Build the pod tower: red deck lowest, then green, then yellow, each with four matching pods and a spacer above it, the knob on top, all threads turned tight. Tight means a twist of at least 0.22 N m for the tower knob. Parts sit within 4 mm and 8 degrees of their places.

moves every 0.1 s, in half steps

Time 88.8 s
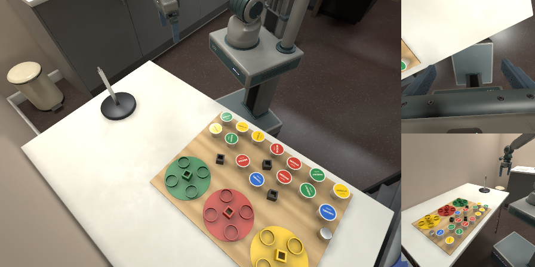C557 R469618440500600500454500589110e537520479

hold
B497500505
B491500518
B482499536
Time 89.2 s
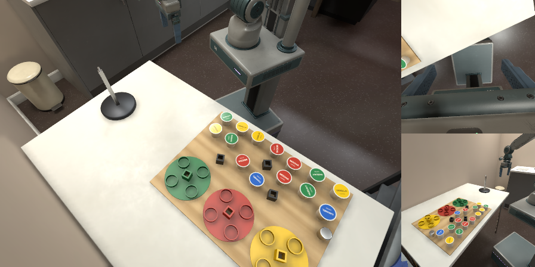C557 R470618440500600500453501588110e538520479

R504498499 B474499554
B467498566
B464498571
B463497573
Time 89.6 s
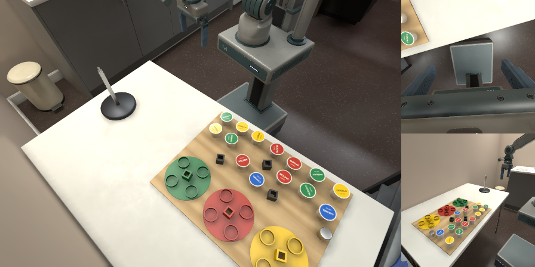C557 R494618431500600500437500577110e551520482

R500500500 B466498567
B471498558
B478499542
B486499526
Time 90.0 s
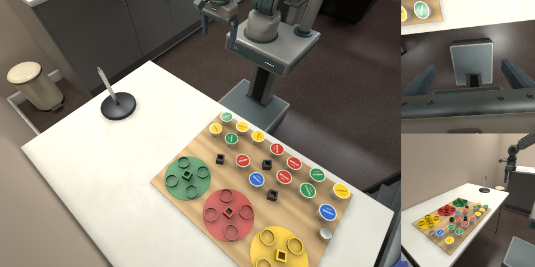C557 R514617427500600500426500567110e563520488

R498500501 B497500511
R496500501 B509500512
R496502499 B523500526
B536501545
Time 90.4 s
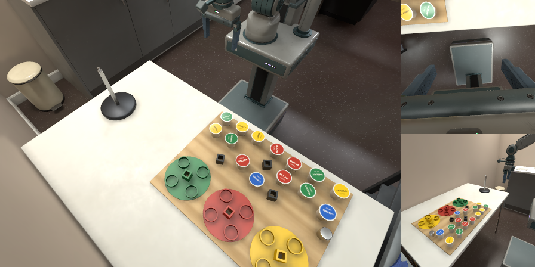C557 R514617421500600499423501563110e562520485

R501502496 B547502561
B554503571
R501500498 B559504577
B561505579
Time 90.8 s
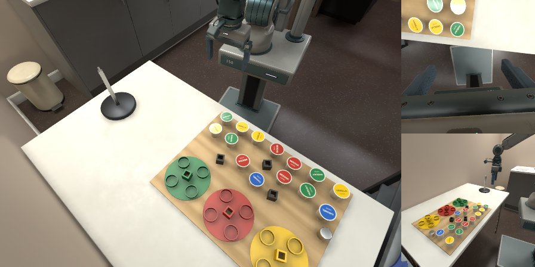C557 R519618392500600500412501547110e554520466

B560505577
B555504569
B547503558
B537502545
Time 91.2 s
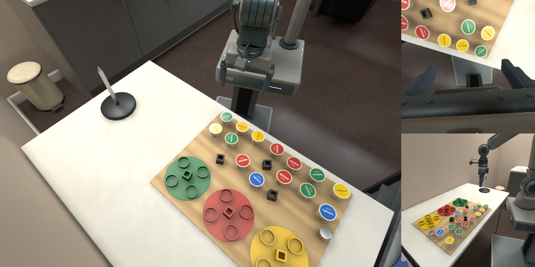C557 R529618365500600500404500529110e549520443

B525501530
B511501513
R498498504
hold
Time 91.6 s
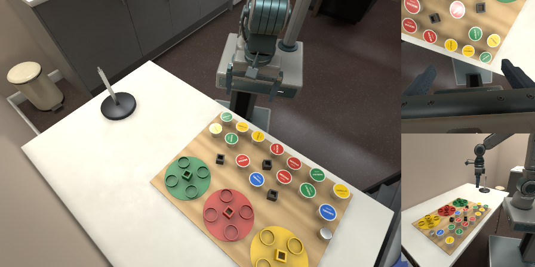C557 R531617360500600500403500526110e548520436

hold
hold
hold
hold
B500500500 E493499
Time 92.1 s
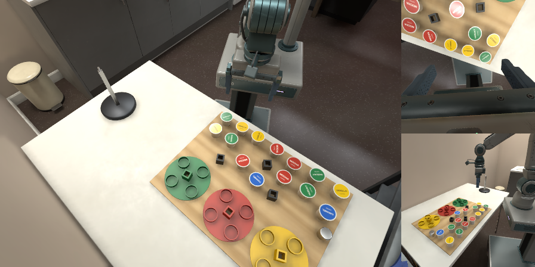C557 R531618360500600500403500526110e548520437

E472497
E439494
E405491
E380488
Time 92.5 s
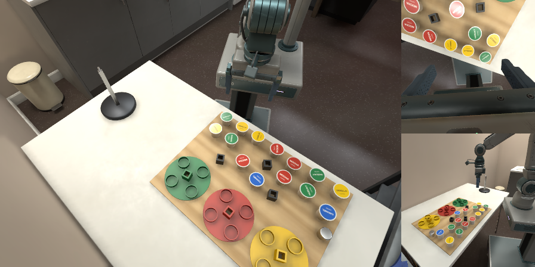C557 R531618360500600500403500526110e548520437

E372487
E382488
E408491
hold
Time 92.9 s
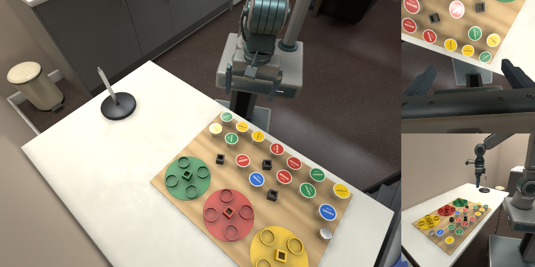C557 R531618360500600500403500526110e548520437

hold
hold
hold
hold
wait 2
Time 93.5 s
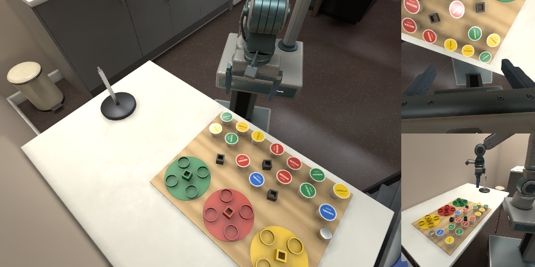C557 R531618360500600500403500526110e548520437

R498514484496504501496
R495528464490508503488
R490550437482512506500
R487564420476516508491
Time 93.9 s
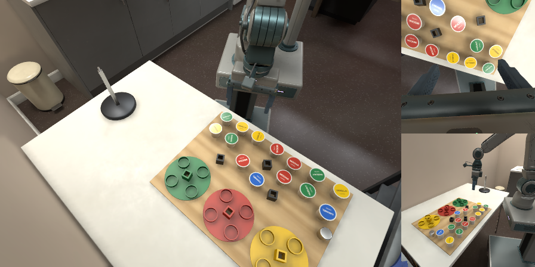C557 R530623354498600493405500531098e548521431

R487574410473518511500
R484574406473518511491
R483574405471518512500
R483574405472520513491
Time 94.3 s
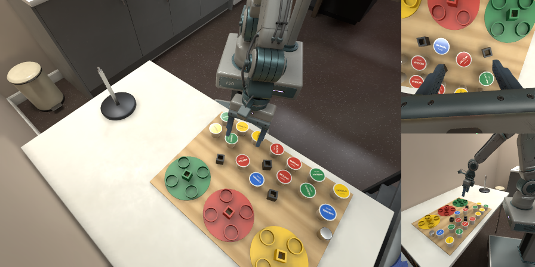C557 R527638335489597477409500542080e546525415

R484574406472520513500
R484572406474518515491
R483572405472518516500
R483572405473518518492
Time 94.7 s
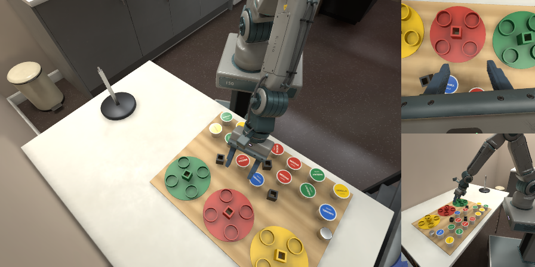C557 R523653316476589463416500554062e555535394

R483570408475518517500
R484564412476518518496
R487550430479514516500
R494536449484510512500
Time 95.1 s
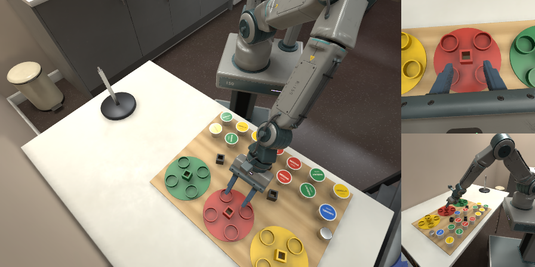C557 R520666298460578453424500565050e576554376

R495516474
R496506491
hold
R498500501
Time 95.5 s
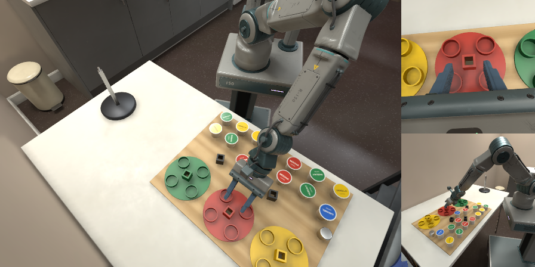C557 R519668296458577451425500566050e580560374

R499502498
R492510493
R484522485501502502500
R481536482
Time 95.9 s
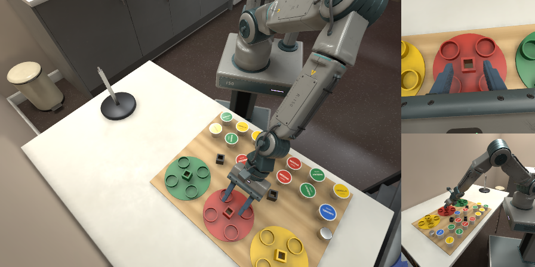C557 R517671294457577452425500567050e580562372

R482542483
R488538491
R495530496
R500520500
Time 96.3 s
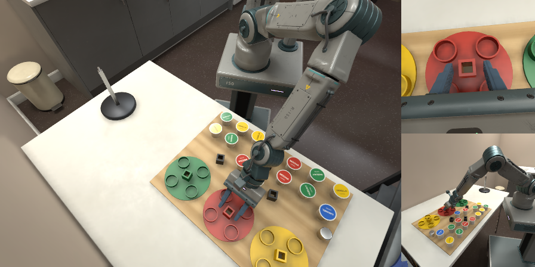C557 R515677292457577452425499567050e579568367

hold
R500502500
hold
R500500500500500500460
R500502500500500500460
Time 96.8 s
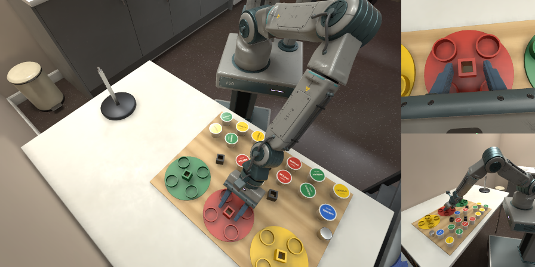C557 R515679292457576452425499567045e579569366

R500502500500500500460
R500502500500500500490
R500502500500500500490
R500502500500500500490
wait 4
R497482502
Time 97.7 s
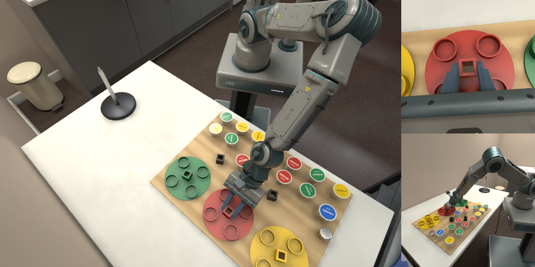C557 R515679292457576452426499567027e579570366

R492460509
R473436528
R456426548
R440430563
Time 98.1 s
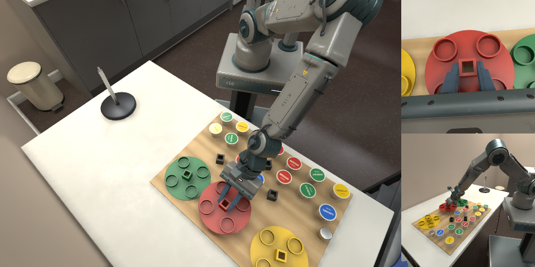C557 R512670296457576452425499567027e575559372

R432440572
R427452576
R426458578
R425462580
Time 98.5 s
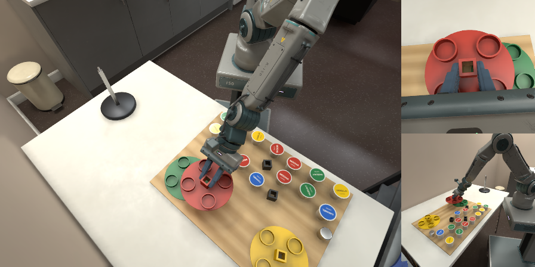C557 R499659311457576452425499567027e564546380

R425464580
R425464580
R425464580
R425464580e437460556
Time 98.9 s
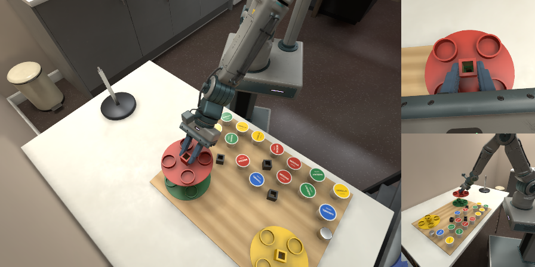C557 R482650329457576452425500566027e551537390

R423464581e438464560
R425464580e437466566
R426464581e439470572
R425464580e441474575
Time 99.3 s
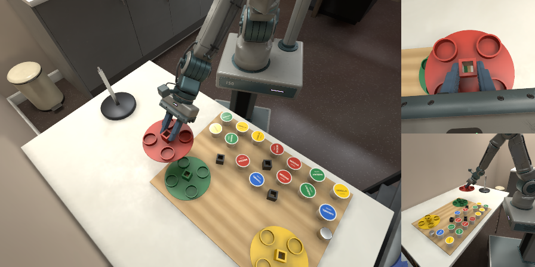C557 R467643345457576452425500566027e538530403

R426464581e447478575
R423464581e453482571
R423464581e464486562
R425464580e473492551
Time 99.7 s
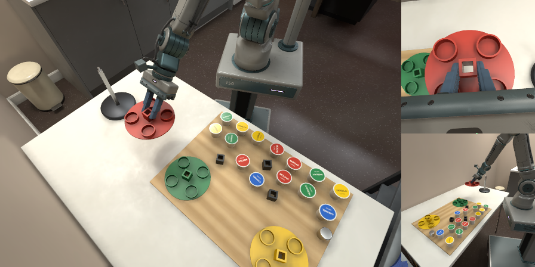C557 R452636362457576452425500566027e529526418

R425464580e481494537
R425462580
R425464580
R426466578
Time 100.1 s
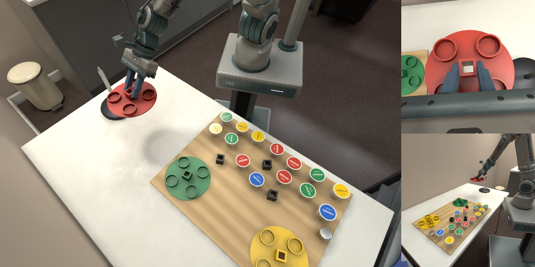C557 R439630376457576452425500566027e525526424

R430468576
R442472562
R460478543
R480488523
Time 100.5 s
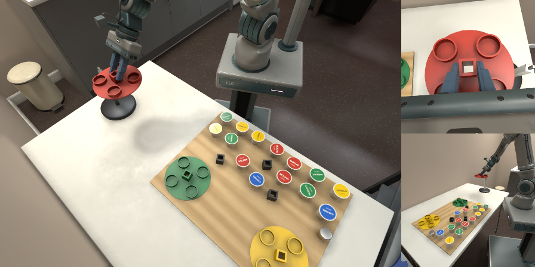C557 R426624390457576452425500566027e521527425

R493496508
hold
hold
hold
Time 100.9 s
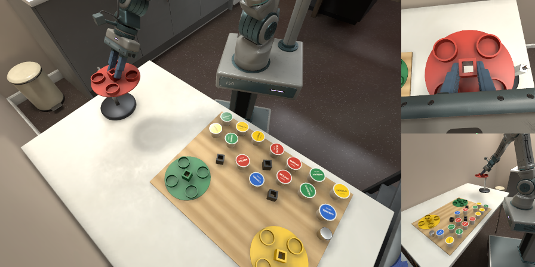C557 R424623392457576452425500566027e520527425

R486500511500506500500
R471500525503512500500
R447500543504522499500
R431498555507530500500
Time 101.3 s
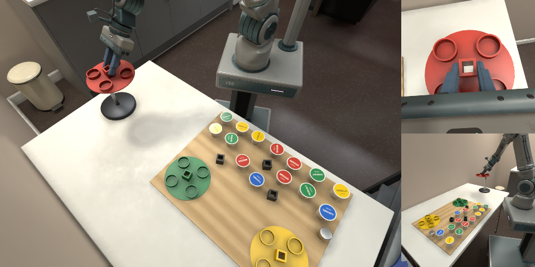C557 R417623398453578458433499574027e518528424

R421498565510536500500
R424500562510534500500
R443506548507526500500
R463514531503516500500
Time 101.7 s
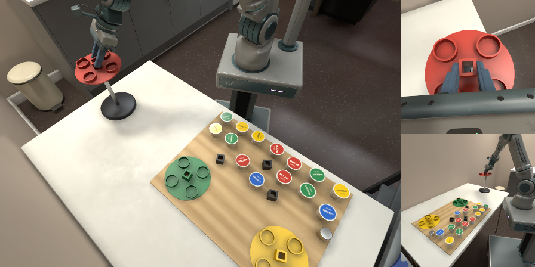C557 R403624409446580474449495586027e511532417

R484520515501508502500
R495522506
R501522502
R501520502
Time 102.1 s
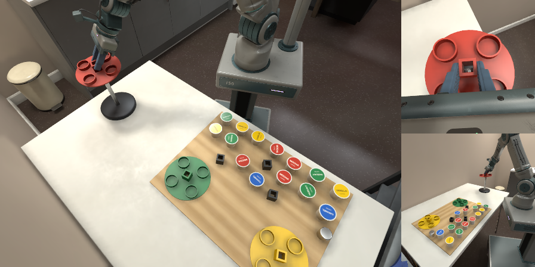C557 R402628410445580475452494587027e508534416

R502516503
R503510508499500498500
R502510506491500502500
R500512503484500505500
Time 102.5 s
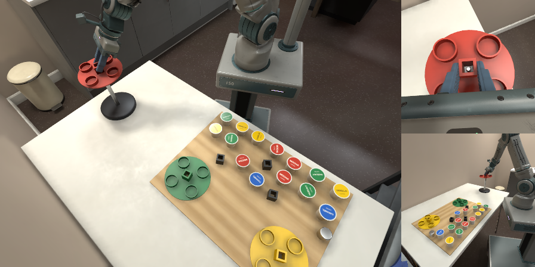C557 R402631411445579473451496587027e506535418

hold
hold
R500500500500500500500
hold
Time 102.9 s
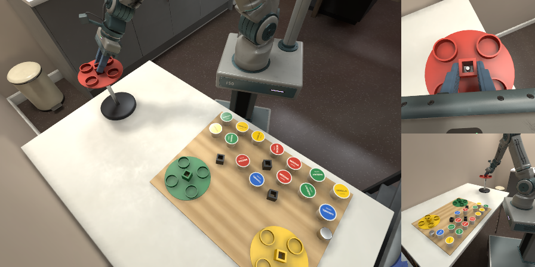C557 R402632411444577469451500587027e505534421

hold
R500520500
R500542500
R499570498
